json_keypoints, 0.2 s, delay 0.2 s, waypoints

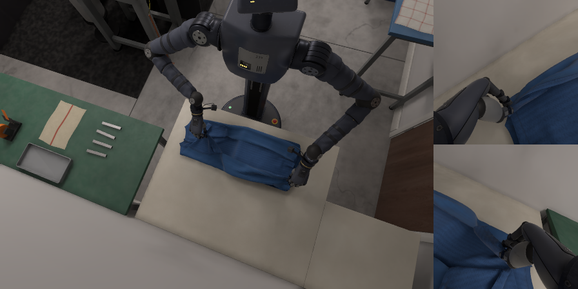R 380 -159 912, 8 29 -95, 100 1 8, 0, tips 15 39 124, 22 51 126, 3 48 126, -13 47 121, -28 49 110. L 455 341 894, 12 -14 -98, -99 -2 -12, 0, tips 17 -36 125, 22 -52 126, 9 -51 127, -13 -47 122, -28 -49 109. Base. Camera 700 133 2196, -22 -16 -96, -35 93 -8
{"right": {"points": [371.3, -194.3, 1026.1, 370.5, -159.5, 910.8, 390.4, -159.2, 912.5], "thumb": [15.2, 38.7, 123.7], "index": [22.2, 51.3, 126.0], "middle": [3.4, 47.9, 125.7], "ring": [-12.7, 47.0, 121.2], "little": [-27.5, 48.8, 109.6]}, "left": {"points": [441.2, 358.2, 1011.6, 445.2, 340.7, 892.6, 465.4, 341.0, 894.9], "thumb": [17.0, -36.1, 125.4], "index": [21.7, -51.6, 126.1], "middle": [8.7, -51.3, 127.0], "ring": [-12.7, -47.3, 121.7], "little": [-27.7, -48.6, 109.5]}, "base": [0.0, 0.0, 0.000]}

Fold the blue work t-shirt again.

{"right": {"points": [331.9, -195.6, 994.8, 336.0, -159.5, 880.0, 356.3, -159.3, 882.6], "thumb": [19.6, 71.5, 106.4], "index": [18.8, 30.6, 115.6], "middle": [5.6, 37.2, 119.3], "ring": [-12.6, 47.8, 122.1], "little": [-27.5, 49.6, 109.5]}, "left": {"points": [424.5, 359.9, 999.1, 431.1, 341.1, 880.3, 451.4, 341.5, 883.2], "thumb": [20.3, -75.1, 105.3], "index": [18.5, -28.7, 115.2], "middle": [4.5, -38.5, 120.0], "ring": [-12.7, -47.9, 121.6], "little": [-27.7, -48.5, 109.5]}, "base": [0.1, 0.0, 0.000]}
